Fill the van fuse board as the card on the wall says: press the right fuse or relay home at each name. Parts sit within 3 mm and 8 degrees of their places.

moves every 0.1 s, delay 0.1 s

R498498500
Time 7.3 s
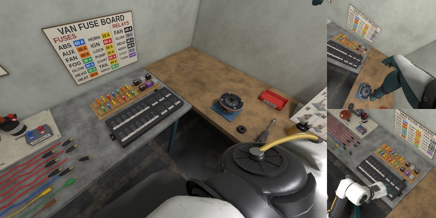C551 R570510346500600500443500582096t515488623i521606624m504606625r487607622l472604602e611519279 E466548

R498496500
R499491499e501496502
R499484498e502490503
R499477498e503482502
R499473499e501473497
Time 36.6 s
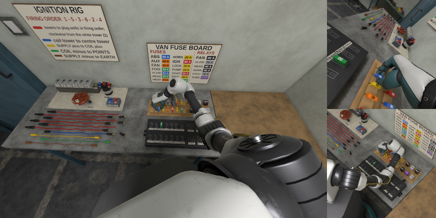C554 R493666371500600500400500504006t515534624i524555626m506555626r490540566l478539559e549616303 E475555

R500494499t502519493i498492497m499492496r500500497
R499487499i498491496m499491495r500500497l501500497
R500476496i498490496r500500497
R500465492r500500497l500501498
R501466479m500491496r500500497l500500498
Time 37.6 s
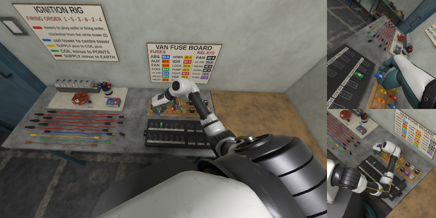C554 R494652349499600500400499505004t515536624i523555625m506555625r490541558l479541552e563621287 E475555

R504499446499500501500
R503499450499500501500
R502504459499500501500r499502499
R501511471
R500515483
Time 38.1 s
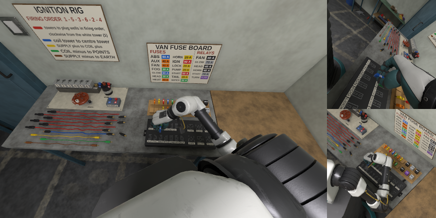C554 R496654325498600500400498505004t515536624i523555625m506555625r490542556l478541551e573622270 E475555

R499513493
R499509499
hold
R499500500
hold
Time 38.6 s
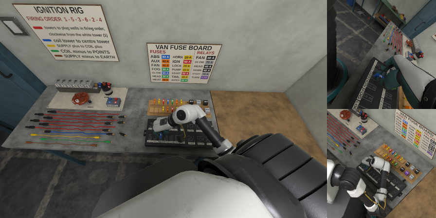C554 R496659322498600499400498505004t515536624i523555625m506555625r490543556l478541551e573622267 E475555

hold
hold
hold
R498499502
hold
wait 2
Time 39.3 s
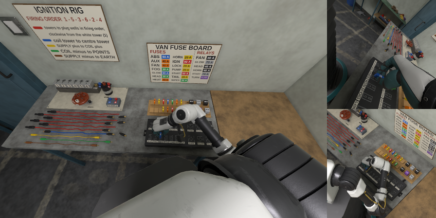C554 R496659322498600499400498505004t515536624i523555625m506555625r490543556l478541551e572623268 E475555

R498501499500499498500
R498503499501499497500
R498503499501499497500
R499504499
R499505500
R499506500
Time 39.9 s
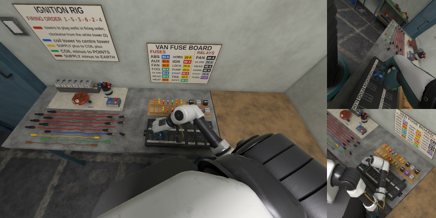C554 R496661322501600500400501504004t515536624i523555625m506555625r490543556l478541551e570624267 E475555

R499506500
R499506500
R500505500
hold
hold
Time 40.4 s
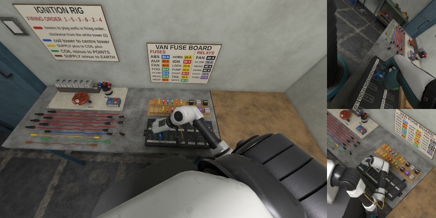C554 R496662322501600500400501504004t515537623i523555625m506555625r490543556l478541551e570624267 E475555

hold
R499501500t500509498i499495499m499495498
R499500500t500501500i500499500m500499500
R499499500t500498500i500502500m500502500
Rt500497500i500504500m500504500
hold
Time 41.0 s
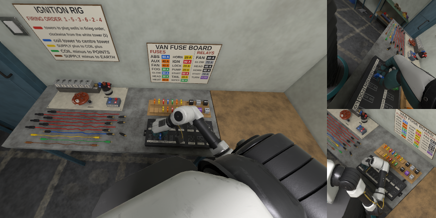C554 R496662322501600500400501504008t515534624i523557626m506557625r490543556l478541551e570624267 E475555

R499498500i500502500m500502500
R499491499i500502500m500503500r500499501l500499501
R500483499500501501500i500502500r500499502l501498503
R506484500r500498506l501498505
R511491500r500499504
